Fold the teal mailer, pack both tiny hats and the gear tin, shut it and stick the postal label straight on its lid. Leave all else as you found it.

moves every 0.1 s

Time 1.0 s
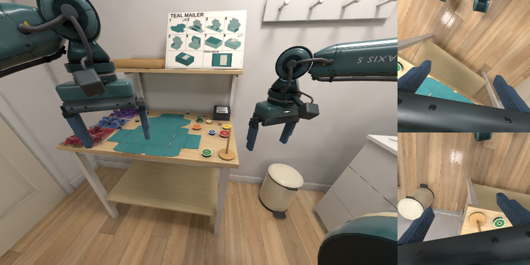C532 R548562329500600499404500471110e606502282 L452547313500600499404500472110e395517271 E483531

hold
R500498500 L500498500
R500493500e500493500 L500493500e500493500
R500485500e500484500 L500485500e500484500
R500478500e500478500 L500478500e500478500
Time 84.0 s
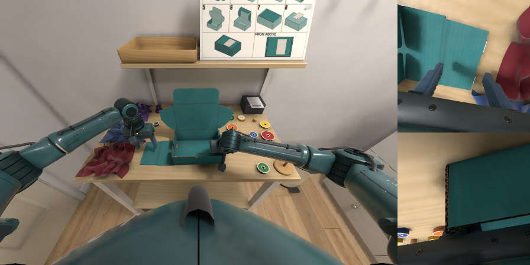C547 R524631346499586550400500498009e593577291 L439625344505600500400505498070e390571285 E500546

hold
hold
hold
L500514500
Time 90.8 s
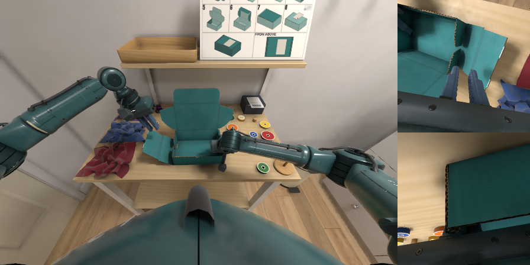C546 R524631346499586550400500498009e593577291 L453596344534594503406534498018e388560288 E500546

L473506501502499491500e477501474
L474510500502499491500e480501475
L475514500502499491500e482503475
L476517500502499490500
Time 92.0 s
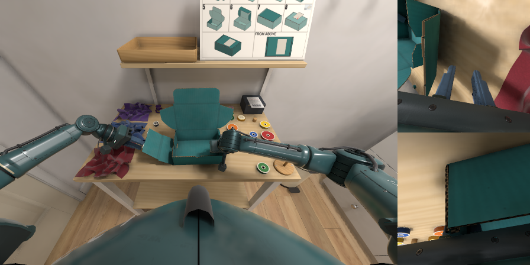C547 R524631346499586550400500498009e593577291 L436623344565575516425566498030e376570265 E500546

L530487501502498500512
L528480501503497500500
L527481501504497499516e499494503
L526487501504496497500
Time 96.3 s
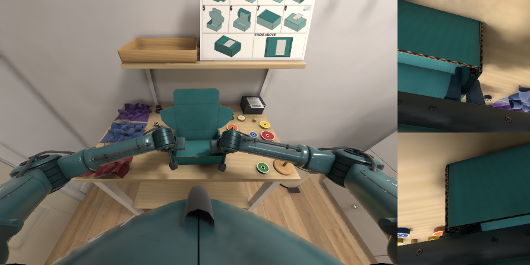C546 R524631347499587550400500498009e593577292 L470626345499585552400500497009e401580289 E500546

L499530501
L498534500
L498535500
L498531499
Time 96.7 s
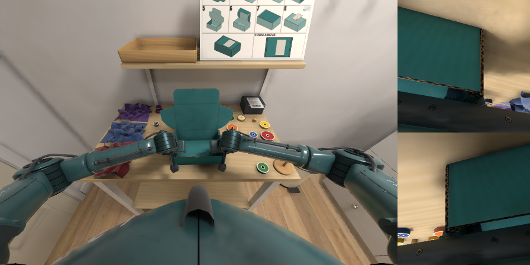C546 R524631347499587550400500498009e593578292 L471630345499585553400501497010e402582288 E500546

R501508500500500500500 L498527499496500501505
L498526499
L498525500
hold
L498522500499500500500
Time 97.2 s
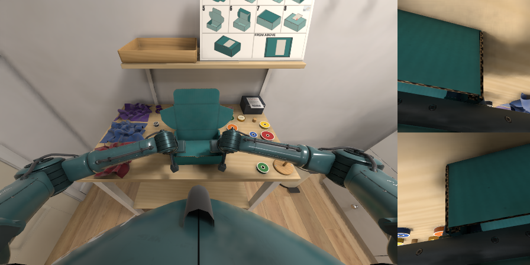C546 R524631347499587550400500498009e593578292 L471631345499586551400500497009e402582289 E500546

R499504501 L498512500
R498501502500499500500 L498502500
L498500500
R499500501 L499499500
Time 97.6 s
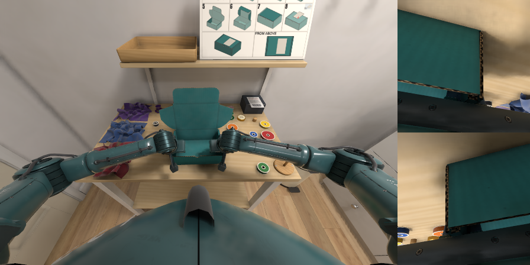C547 R524631346499587550400500498009e593577291 L470630344499586550400500497009e402582287 E500546

hold
hold
hold
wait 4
B504500500
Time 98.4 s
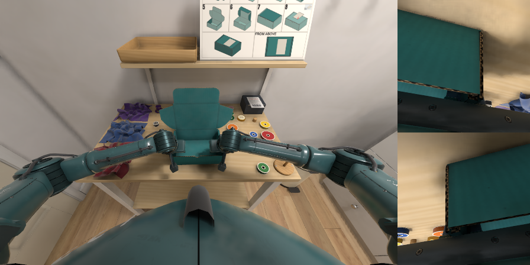C547 R524631346499587550400500498009e593577291 L470630344498586550400500497009e402582287 E500546

B516500500
B530500500
B537500500
B532500500
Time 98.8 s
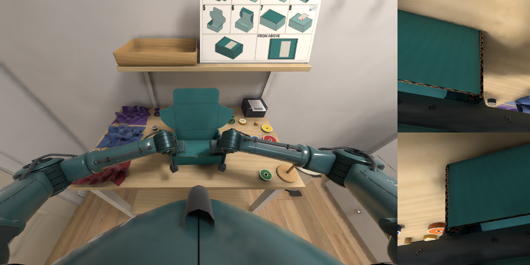C547 R524631346499587550400500498009e593577291 L470630344499586550400500497009e402582287 E500546

B516500500
hold
hold
hold
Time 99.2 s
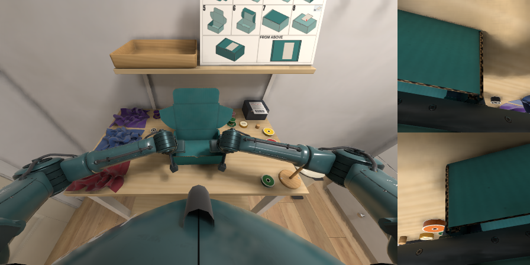C546 R524631346499587550400500498009e593577291 L470630344499586550400500497009e402582288 E500546

L500501501
hold
hold
R499502500 L499502499500500500500
R498503500500499500515 L498503499500500500515
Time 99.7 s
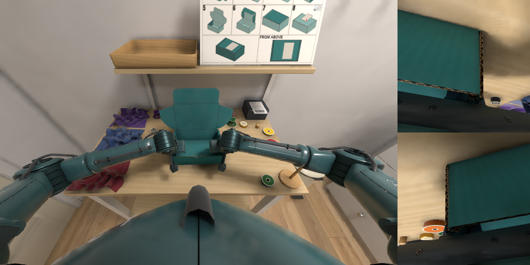C547 R524631346499587550400500498009e593577291 L470631344499586550400500497009e402582287 E500546

L498503499
hold
R500504500
R500503500501500500510 L499503500500500500510
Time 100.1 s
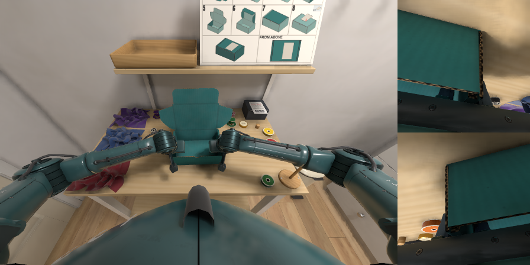C547 R523631346498587550400500497024e593577291 L470631344499587550400500497024e402582287 E500546

R500500500 L499500500
R500493500 L499493500
R500476500 L499475500
R500458500 L500458500
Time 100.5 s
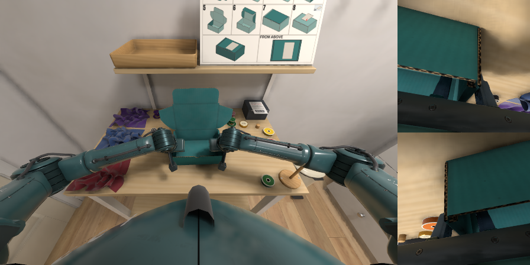C547 R523627346498587550400500497034e593576291 L470627344499587550400500497034e401580288 E500546

R501450500 L500449500
R504453501500500499532e504478509 L497453500500500500526e496480510
R521470503e516481498 L478469503501500500500
R540488506e531485484 L457487507502500500500
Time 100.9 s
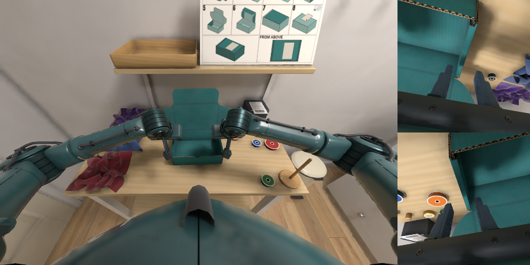C547 R526609346498586551400500497043e597568294 L466609344499586551400500497043e398573290 E500546

R551499506499496500500 L446497509505500500500
R552500507499491500500 L445498510508500501500
R551500506499488500500 L445498514510500501500
R550500506499488499500 L448499519510500501500
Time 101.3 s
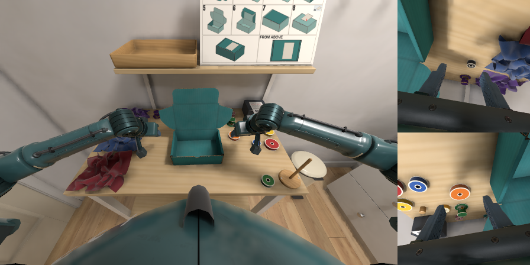C547 R547608349493587549401500486066e613563281 L444607349498581559400500497060e381568277 E500546

R551500506499488499500 L457502531510500500500
R551500506499488499500 L469505542510500500500
R552500507499488500500 L484508550510500501500e508505510
R551500507499488499500 L496509554510500501500
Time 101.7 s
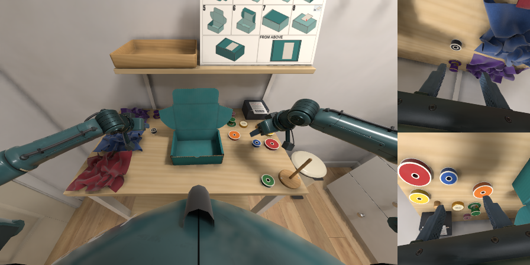C547 R568608351485587546405500469066e623556268 L430609365498572570400500497060e379567273 E500546

R550501509499488499500 L503510555509500500500
R546503514499488499500 L505511555507500500500
R529508527499488499500 L505511555
R509512538499488499500 L506511555502500500500
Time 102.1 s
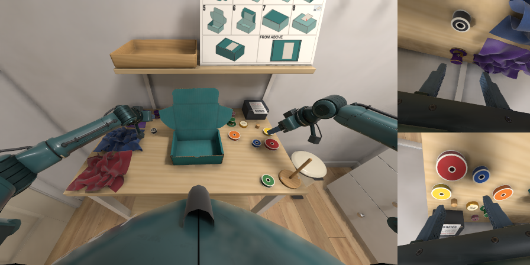C547 R586609358478588542411500454066e625555266 L431613388498565576400500497060e390572284 E500546

R487514542e475512540 L507512554e540500534
R475514541500497499500e471510541 L506512550e542496533
R468514539 L505506532
R467514539
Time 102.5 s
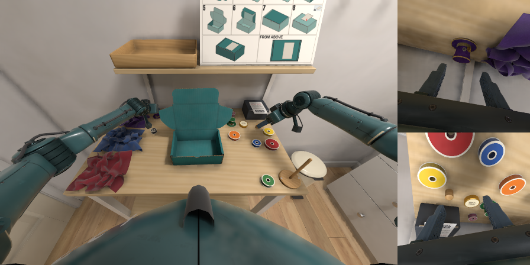C547 R578615374475588540415499447066e613560282 L433618406498564577400500497060e405571296 E500546

R466513539
R468512537
R480508524
R492503510
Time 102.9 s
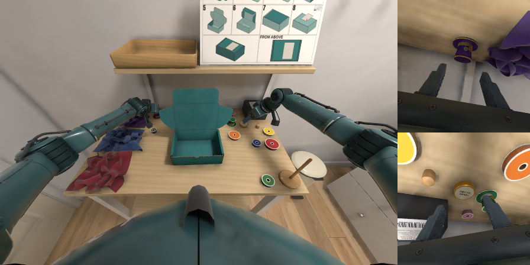C547 R567620388475588539415499447066e598563295 L433618407498564577400500497060e406571296 E500546

L501499500
hold
R499503501
R494519507
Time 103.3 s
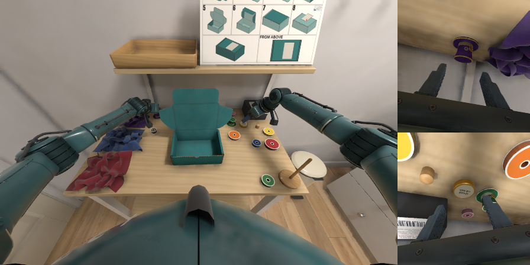C547 R567620389475588540415500448066e598563295 L433618407498564577400500497060e406571296 E500546

R489533512 L500500500
R489531511
R492521509
R498509504
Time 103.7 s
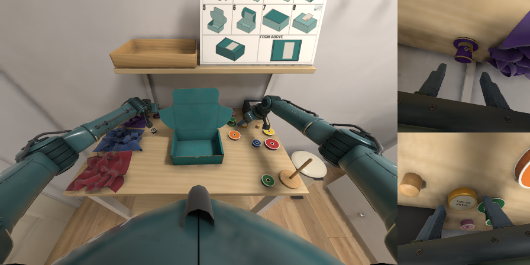C547 R563631393475588540415500448066e589567298 L433618407498564577400500497060e406571296 E500546

R499503501
R499503501
hold
hold
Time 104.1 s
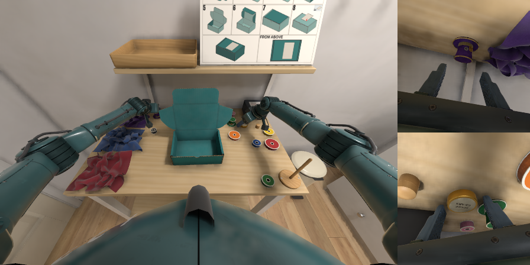C547 R563633393475588540415500448066e587568299 L433618407498564577400500497060e406571296 E500546

R501499500500500500497
hold
R500500500
hold
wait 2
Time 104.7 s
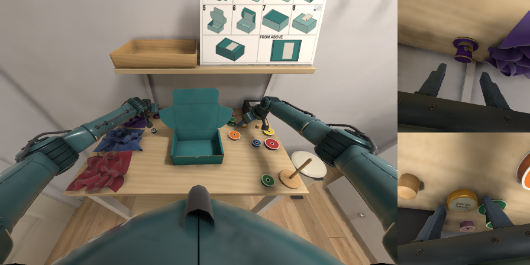C547 R563633393475588540415500448063e587568299 L433618407498564577400500497060e406571296 E500546

R500500500500500500497
hold
R500500500500500500497
hold
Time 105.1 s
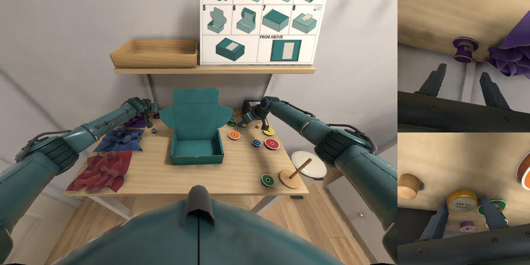C547 R563633393475588540415500448057e587568299 L433618407498564577400500497060e406571296 E500546

R500500500500500500497
hold
R500500500500500500497
hold
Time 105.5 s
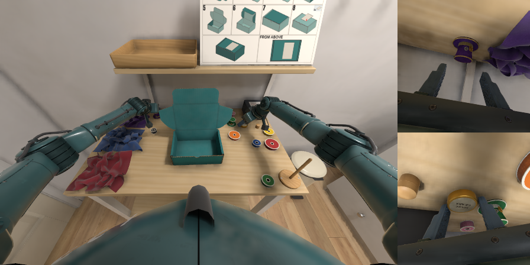C547 R563633393475588540415500448051e587568299 L433618407498564577400500497060e406571296 E500546

R500500500500500500497
hold
R500500500500500500497
hold
R500499500
R500495500
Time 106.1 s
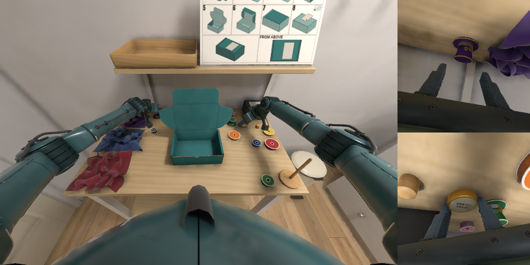C547 R563633393475588540415500448048e587568299 L433618407498564577400500497060e406571296 E500546

R501489499
R503481496
R504474494e519487494
R505470492
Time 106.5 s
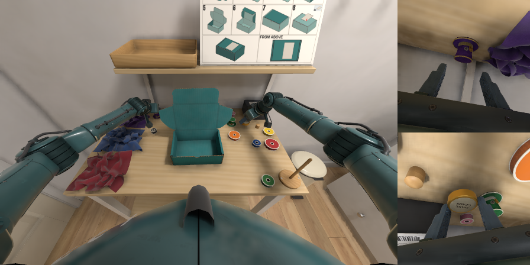C547 R564625392475588540415500448048e592565298 L433618407498564577400500497060e406571296 E500546

R505472492
R503483495
R501494498
hold
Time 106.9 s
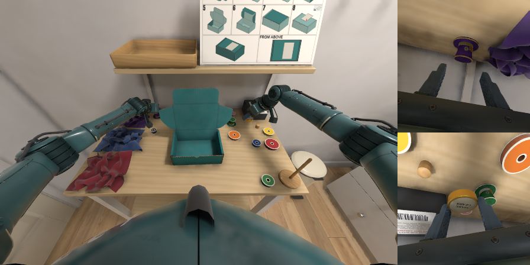C547 R565618390475588540415500448048e597562296 L433618407498564577400500497060e406571296 E500546

hold
R514495483
R528490465
R537488455
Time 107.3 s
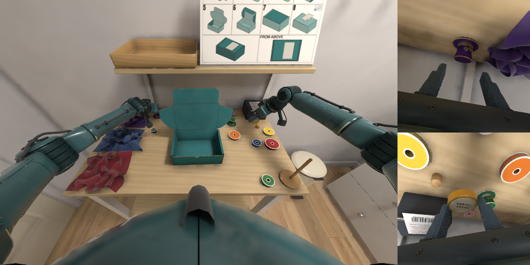C547 R572615381476588540415500448048e605561290 L433618407498564577400500497060e406571296 E500546

R535489455
R534489456
R530488456e533484456
R511488456499504501500
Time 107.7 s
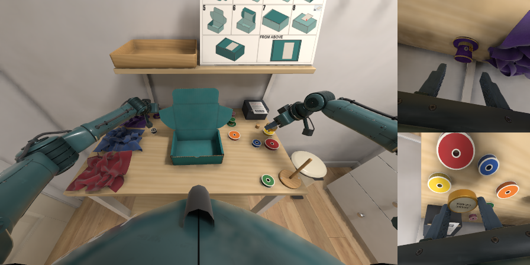C547 R585610363476588541415501448048e621557272 L433618407498564577400500497060e406571296 E500546

R489488460499507501500
R466492473500509501500
R452496487500509500500
R444498495500509500500
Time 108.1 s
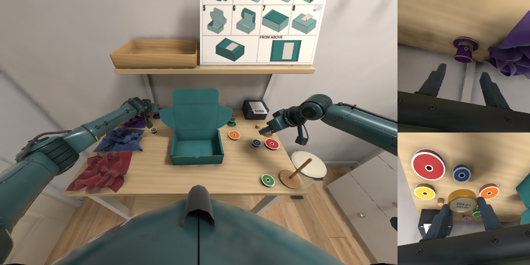C547 R570607353481588543409500459048e624555267 L433618407498564577400500497060e406571296 E500546

R443498498500509500500
R444498498500509501500e477509533
R444498498500509501500
R444497498500509501500
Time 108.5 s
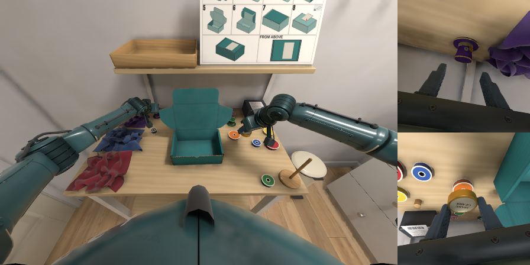C547 R547606353487588545404500472048e615559280 L433618407498564577400500497060e406571296 E500546

R444497498500509500500
R444498498500510500500
R444499498500510500500
R444498497500509501500e452506530
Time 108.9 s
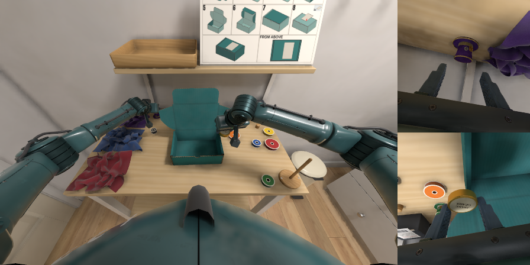C547 R524606352493589546401500485048e597564295 L433618407498564577400500497060e406571296 E500546

R445498498501509501500e449503527
R444500499501508500500e446505523
R446506500500507500500e446506518
R458520505500504500500e457510509
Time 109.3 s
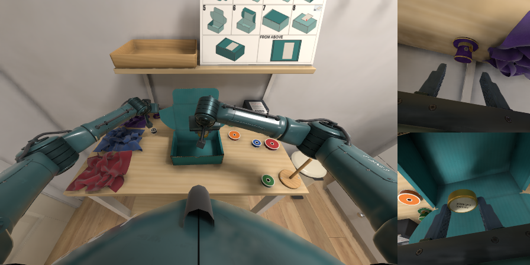C547 R501607352498588547400500497048e576566305 L433618407498564577400500497060e406571296 E500546

R473534509e471513502
R488538509
R496535506
R500533503
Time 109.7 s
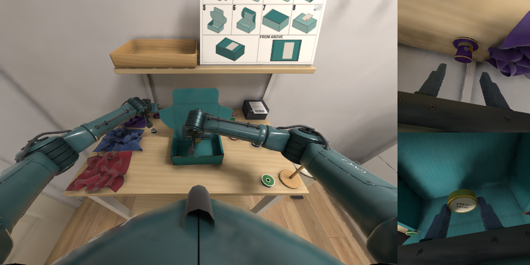C547 R496622355499588547400500497048e567572304 L433618407498564577400500497060e406571296 E500546

R501531503
R501524502
R500515501
R500508501
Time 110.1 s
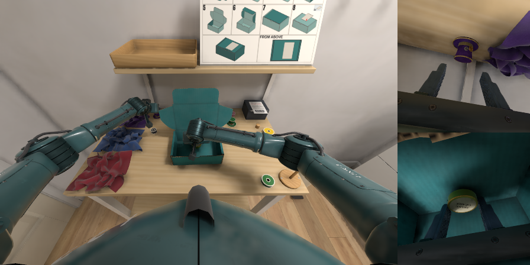C547 R496631356499588547400500497048e566576302 L433618407498564577400500497060e406571296 E500546

R500505501500500500513
hold
hold
hold
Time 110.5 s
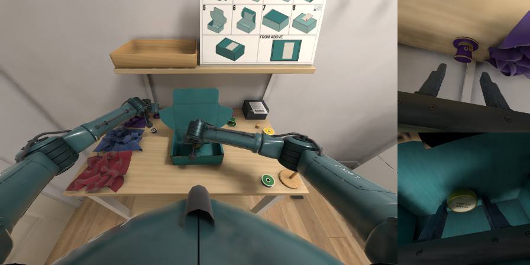C547 R496632356499588547400500497061e566577302 L433618407498564577400500497060e406571296 E500546

R500497499
R501480497e504490504
R501460494e507483507
R501448490e507479509
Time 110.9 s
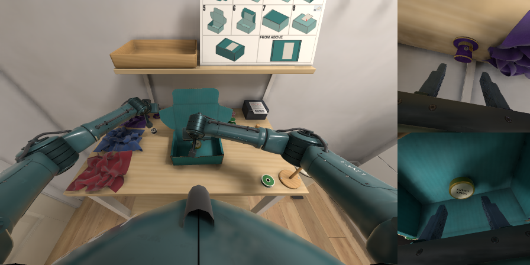C547 R497621354498588547400500497061e567573304 L433618407498564577400500497060e406571296 E500546

R504450488e509480507
R523467493e524486500
R544486499500499500500e542493491
R556498502501496500500e554496483
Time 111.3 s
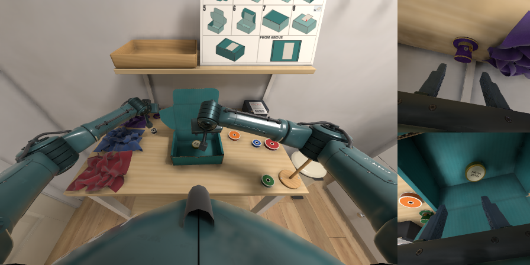C547 R508609352498588547400500495061e577568304 L433618407498564577400500497060e406571296 E500546

R557499503502493501500e557495477
R556498503503492500500e556493473
R556498502503491500500e553491469
R555499502503491500500e549490465
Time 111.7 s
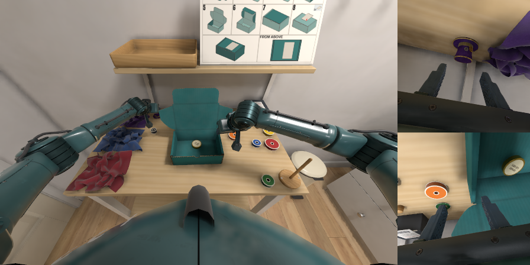C547 R532608353491586551401500483061e600564293 L433618407498564577400500497060e406571296 E500546

R556499503503491501500e545488462
R556498504504491501500e541487460
R555499505503491501500e535485462
R549501514503492500500
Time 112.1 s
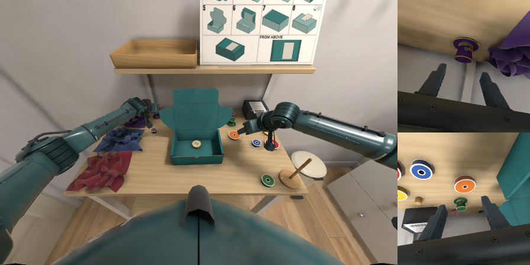C547 R555608355483583553404499471061e617559277 L433618407498564577400500497060e406571296 E500546

R539504526503492500500
R517509539503494500500
R494511547502496500500
R477512550
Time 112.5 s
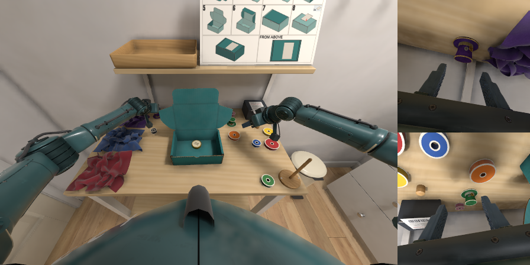C547 R559611371478581555407500463061e616560279 L433618407498564577400500497060e406571296 E500546

R472512549
R471513548
R473511545
R482507529
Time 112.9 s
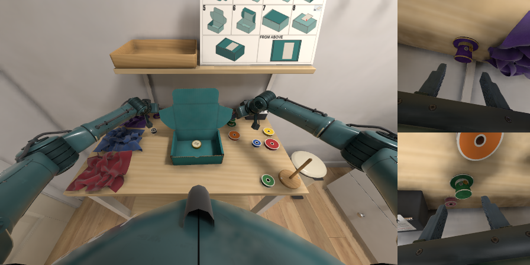C547 R549616390478581554407499463061e599564294 L433618407498564577400500497060e406571296 E500546

hold
R498500500
Re501496501
hold
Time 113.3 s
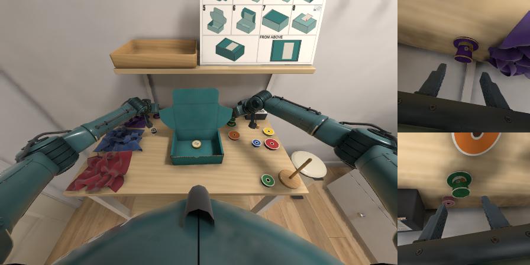C547 R548617391478581555407500463061e596564296 L433618407498564577400500497060e406571296 E500546

hold
R498516508 L501514512
R496532516 L501527523
R496532515 L502527521
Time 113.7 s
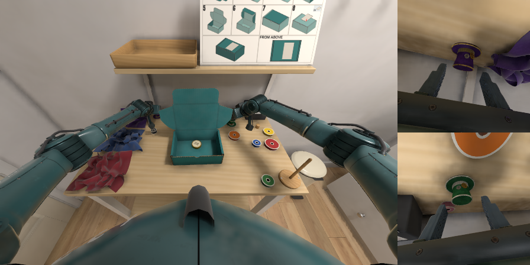C547 R547625395478581554407499463061e591566298 L434625413498564576400500497060e413572299 E500546

R497517509 L500514512
R498506504 L499505505
R498504502 L500503504
hold
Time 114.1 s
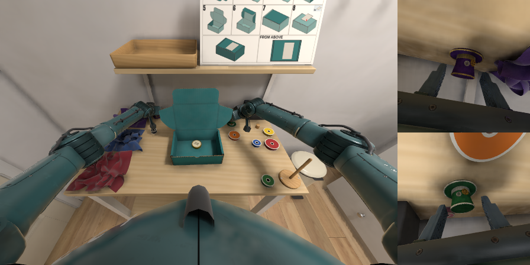C547 R546628397478581555407499463061e587568299 L434628415498564577400500497060e420572302 E500546

hold
R500500500
R500500500500500499497 L499501500500500500497
L500501500
R500500500500500500497 L500500500500500500497
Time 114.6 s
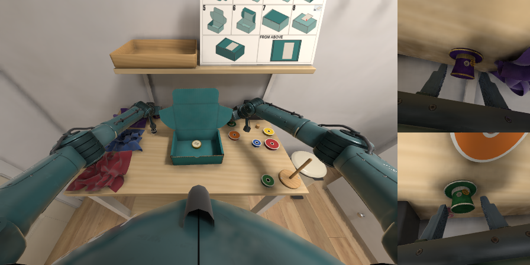C547 R546628397479581555407500463058e586568299 L433628415498564577400500497057e421572302 E500546

R500500500
R500500500500500500497 L500500500500500500497
hold
R500500500500500500497 L500500500500500500497
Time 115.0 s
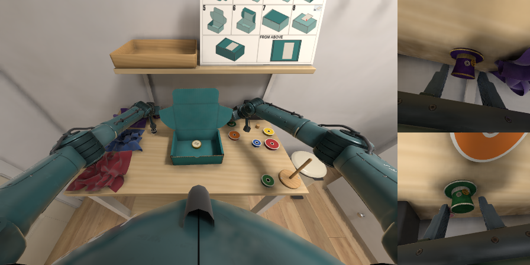C547 R546628397479581555407500463052e586569299 L434628415498564577400500497051e420572302 E500546

hold
R500500500500500500497 L500500500500500500497
hold
R500500500500500500497 L500500500500500500497
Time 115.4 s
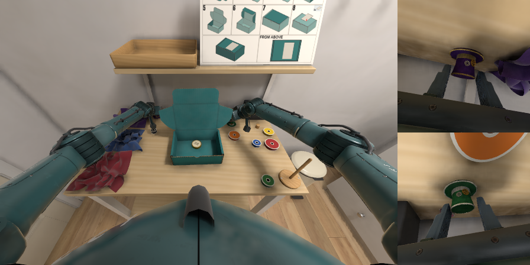C547 R546628397479581555407500463046e586569299 L434628415498564577400500497045e420572302 E500546

hold
R500500500500500500497 L500500500500500500497
hold
R500500500500500500497 L500500500500500500497
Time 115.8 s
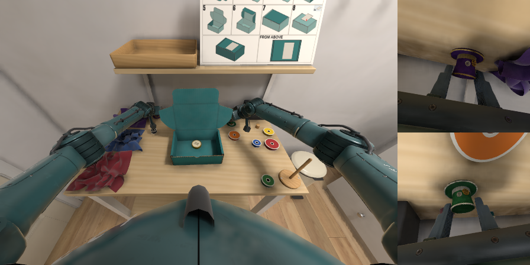C547 R546628397479581555407500463040e586569299 L434628415498564577400500497039e420572302 E500546

hold
R500500500500500500497 L500500500500500500497
hold
R500498500 L500498500
R500493500 L500494500
